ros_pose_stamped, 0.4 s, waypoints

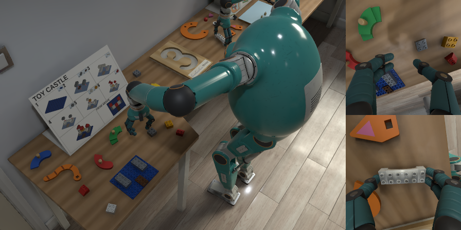R 401 -349 20, -1 0 -100, -92 39 1, 94, tips 0 -58 146, 12 54 147, -12 53 147. L 314 475 90, 0 -1 -100, -53 -85 0, 41, tips 0 30 146, 12 -28 147, -12 -29 147. Base. Camera -289 1073 1195, 38 -52 -77, -80 -59 1
right_pose: {position: {x: 0.4011, y: -0.3485, z: 0.0198}, orientation: {x: 0.551, y: -0.835, z: -0.001, w: 0.004}}
right_gripper: {position: 0.0941}
right_thumb: {thumb_x: 0.0000, thumb_y: -0.0578, thumb_z: 0.1456}
right_index: {index_x: 0.0115, index_y: 0.0537, index_z: 0.1466}
right_middle: {middle_x: -0.0115, middle_y: 0.0530, middle_z: 0.1467}
left_pose: {position: {x: 0.3135, y: 0.4753, z: 0.0900}, orientation: {x: 0.961, y: -0.277, z: 0.001, w: 0.002}}
left_gripper: {position: 0.0410}
left_thumb: {thumb_x: 0.0000, thumb_y: 0.0297, thumb_z: 0.1457}
left_index: {index_x: 0.0115, index_y: -0.0281, index_z: 0.1470}
left_middle: {middle_x: -0.0115, middle_y: -0.0287, middle_z: 0.1469}
base: {forward: 0.0000, left: 0.0000, turn_left: 0.000}

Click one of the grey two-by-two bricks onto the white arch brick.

right_pose: {position: {x: 0.4010, y: -0.3485, z: 0.0194}, orientation: {x: 0.551, y: -0.835, z: -0.002, w: 0.004}}
right_gripper: {position: 0.0754}
right_thumb: {thumb_x: 0.0000, thumb_y: -0.0354, thumb_z: 0.1458}
right_index: {index_x: 0.0115, index_y: 0.0366, index_z: 0.1467}
right_middle: {middle_x: -0.0115, middle_y: 0.0379, middle_z: 0.1469}
left_pose: {position: {x: 0.3555, y: 0.3844, z: 0.0895}, orientation: {x: 0.913, y: -0.407, z: 0.002, w: 0.001}}
left_gripper: {position: 0.0412}
left_thumb: {thumb_x: 0.0000, thumb_y: 0.0297, thumb_z: 0.1460}
left_index: {index_x: 0.0115, index_y: -0.0282, index_z: 0.1472}
left_middle: {middle_x: -0.0115, middle_y: -0.0288, middle_z: 0.1471}
base: {forward: -0.0002, left: 0.0000, turn_left: 0.000}
